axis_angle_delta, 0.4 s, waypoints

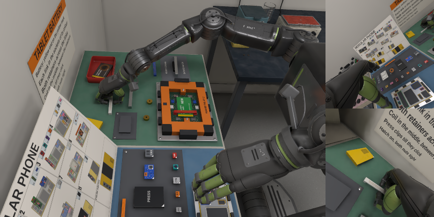R 704 -165 -15, 3 1 -100, 100 4 3, 7, tips 17 31 106, 18 63 108, 7 44 74, -10 40 66, -22 39 60. L 409 297 247, 0 0 -100, -100 0 0, 96, tips 15 12 123, 21 -106 124, 4 -106 125, -13 -107 122, -28 -104 102. Base. Camera 575 534 710, -7 -68 -73, -100 3 7

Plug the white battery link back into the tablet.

right position: 0.0 0.0 0.8; rotation: -0.71 0.70 -0.09 0.1; gripper: 0.8; thumb: 0.0 -0.1 0.1; index: 0.0 -0.1 0.0; middle: -0.1 0.0 -0.1; ring: 0.0 0.0 -0.1; little: 0.0 0.0 0.0
left position: 0.0 0.0 0.0; rotation: 0.78 -0.62 -0.03 0.1
base: 0.0 0.0 0.0
